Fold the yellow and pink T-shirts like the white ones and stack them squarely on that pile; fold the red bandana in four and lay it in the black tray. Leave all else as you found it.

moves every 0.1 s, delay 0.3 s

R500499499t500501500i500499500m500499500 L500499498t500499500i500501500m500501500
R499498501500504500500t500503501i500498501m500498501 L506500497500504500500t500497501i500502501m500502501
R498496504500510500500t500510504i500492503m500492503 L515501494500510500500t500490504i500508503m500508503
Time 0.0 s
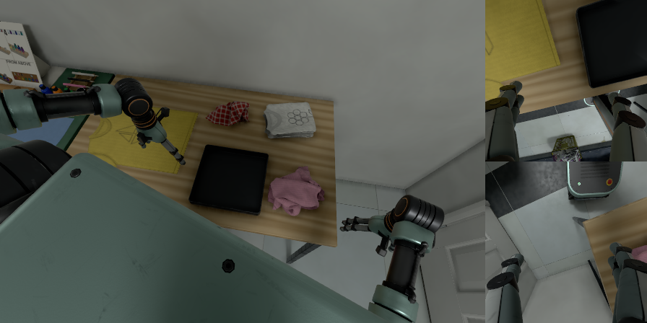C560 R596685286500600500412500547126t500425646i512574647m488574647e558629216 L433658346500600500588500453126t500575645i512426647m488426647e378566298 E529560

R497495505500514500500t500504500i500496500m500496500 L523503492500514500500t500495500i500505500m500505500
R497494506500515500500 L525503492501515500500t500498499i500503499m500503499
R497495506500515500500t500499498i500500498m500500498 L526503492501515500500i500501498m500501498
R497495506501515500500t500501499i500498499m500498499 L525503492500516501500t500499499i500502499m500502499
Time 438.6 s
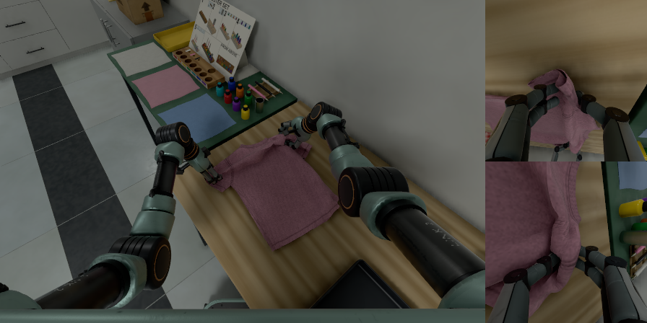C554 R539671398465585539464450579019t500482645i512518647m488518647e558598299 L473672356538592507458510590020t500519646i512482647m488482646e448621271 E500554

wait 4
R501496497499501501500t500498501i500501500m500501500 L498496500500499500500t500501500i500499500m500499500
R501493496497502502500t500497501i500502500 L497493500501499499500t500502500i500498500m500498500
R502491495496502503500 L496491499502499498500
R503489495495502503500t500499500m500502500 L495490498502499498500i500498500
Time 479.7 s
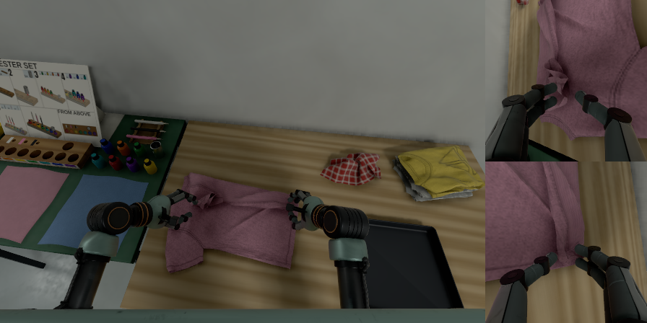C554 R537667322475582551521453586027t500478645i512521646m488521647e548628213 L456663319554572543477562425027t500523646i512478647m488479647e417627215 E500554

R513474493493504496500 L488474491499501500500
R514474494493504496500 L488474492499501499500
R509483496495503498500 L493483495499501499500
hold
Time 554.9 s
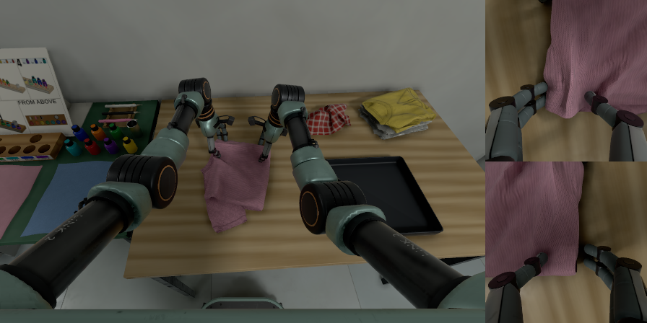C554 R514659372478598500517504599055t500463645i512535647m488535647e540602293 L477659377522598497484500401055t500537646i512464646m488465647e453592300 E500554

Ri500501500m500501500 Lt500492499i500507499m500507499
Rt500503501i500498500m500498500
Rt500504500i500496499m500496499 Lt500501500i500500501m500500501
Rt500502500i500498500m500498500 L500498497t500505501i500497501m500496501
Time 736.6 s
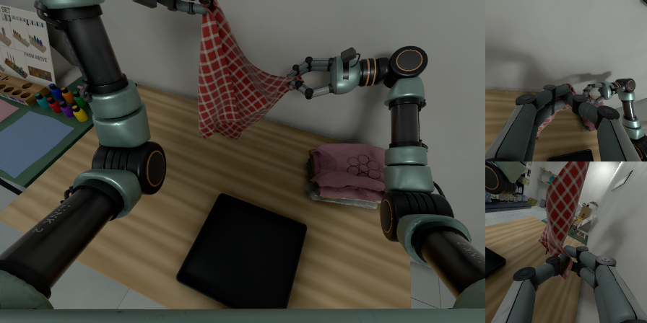C554 R528587371404523516504457590000t500497642i512504645m488504644e579605289 L479543367558554562582468452000t500504642i512496644m488495645e448586304 E500554

R500485482500500495500 L486506484508508507500
R500486482500501495500 L487507484508508507500
R500487482500501495500 L488507484508508507500
R500487482500501495500 L489507484508509507500
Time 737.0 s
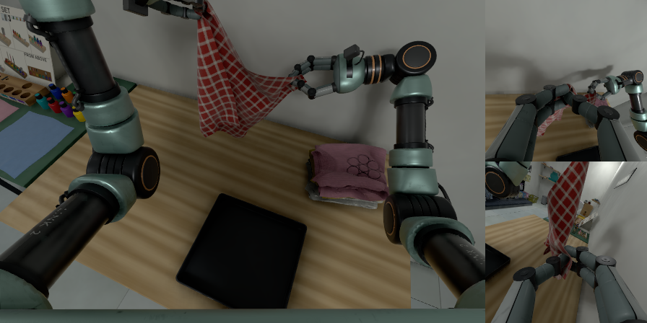C554 R528584367405528516502457590000t500497642i512504645m488504644e580606287 L476545363559552562580476444000t500504642i512496644m488495645e443589303 E500554

R500487482500501495500 L489506484507509507500
R500488481500501494500 L489507483507508507500
R499488481500501494500 L490507483507508507500
R500489482500501495500 L492507484507509507500
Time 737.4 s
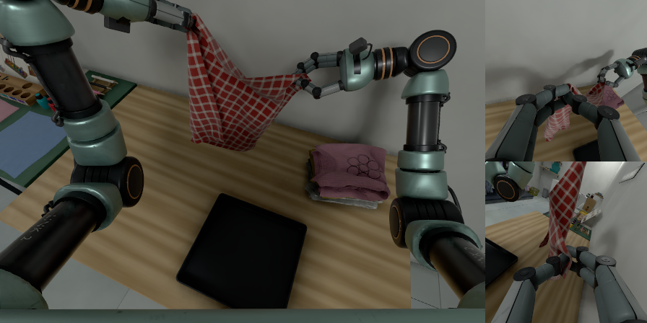C554 R529579360408535517500457590000t500497642i512504645m488504644e583606286 L471548357560552561574492433000t500504642i512496644m488495645e434594300 E500554

R500490483500501495500 L493506484507509508500
R500491483501502495500 L493506484507509508500
R500490483501502495500 L494506484507509508500
R500491482500502495500 L493506483507510508500
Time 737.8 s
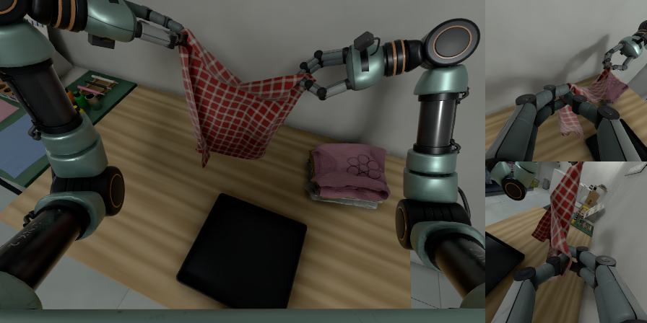C554 R529575353411542519499457590000t500497642i512504645m488504644e586606285 L467551350562552559566506425000t500504642i512496644m488495645e425597297 E500554

R500491482500503495500 L494506484506510508500
R500491483501503495500 L494506484505509508500
R500491482501503495500 L494507484505510508500
R500492482500503495500 L494507483505510508500
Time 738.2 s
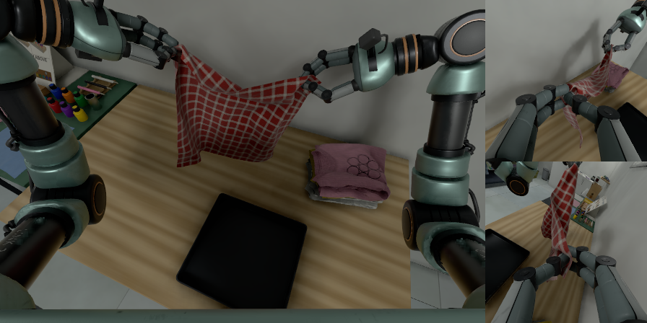C554 R529571346415548522498456590000t500497642i512504645m488504644e588605285 L465554344564553556554521418000t500504642i512496644m488495645e416599293 E500554

R499492482500503495500 L495507483505510508500i500515492
R499492481501504495500 L495507483504511508500
R499493481501504495500 L495507484504511508500
R500494481501504495500 L496507483503511509500
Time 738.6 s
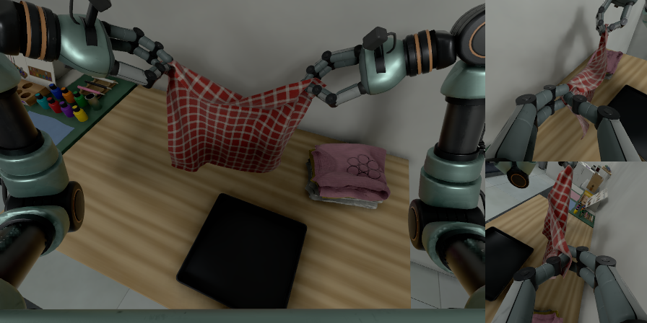C554 R529569340420553526499455589000t500497642i512504645m488504644e590604284 L463557338564556552541532414000t500504642i512496644m488495645e408599289 E500554

R499493481501504496500 L497507482503511509500
R500494481501504496500 L497507483502511508500
R499494482501504496500 L497507484502511508500
R499496488 L498504489501507505500
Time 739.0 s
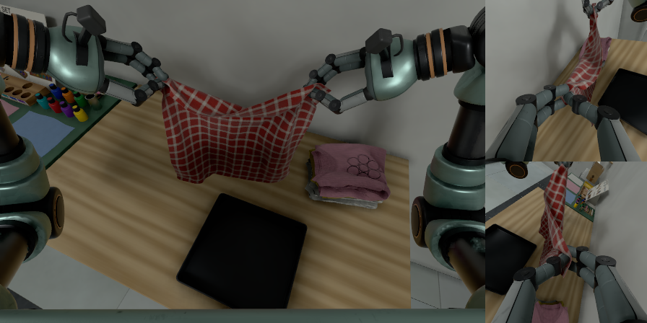C554 R529566332426559532501454589000t500497642i512504645m488503644e591603285 L461561331565562544521542411000t500504642i512496644m488494645e401598286 E500554

L499501495500503502500
hold
hold
hold
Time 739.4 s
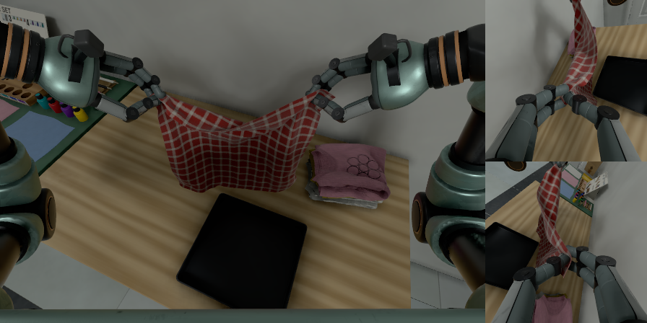C554 R529564326431562537504453588000t500497642i512504645m488503644e591601287 L460564325564568537504545411000t500504642i512496644m488494645e399598285 E500554

hold
hold
L501499499
hold
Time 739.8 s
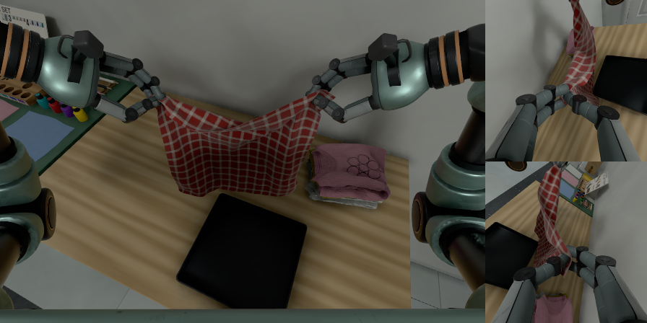C554 R529564326431563536504453588000t500497642i512504645m488503644e591601287 L460564325564568536503545411000t500504642i512496644m488494645e399597285 E500554

hold
hold
hold
hold
